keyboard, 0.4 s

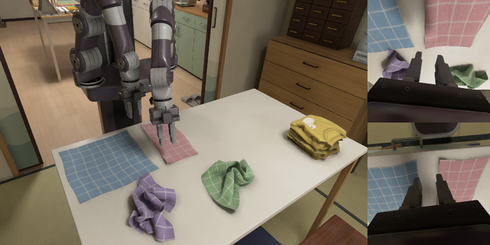R -184 549 880, 2 100 1, 77 -2 64, 32. L -38 550 704, 11 96 -25, 95 -3 32, 30. Base. Camera 1420, 2 56 83, 100 -4 0

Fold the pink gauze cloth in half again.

R> d2 r12 s19 k2 q14 l1 L> d28 r12 w36 i2 e13 j1 z3
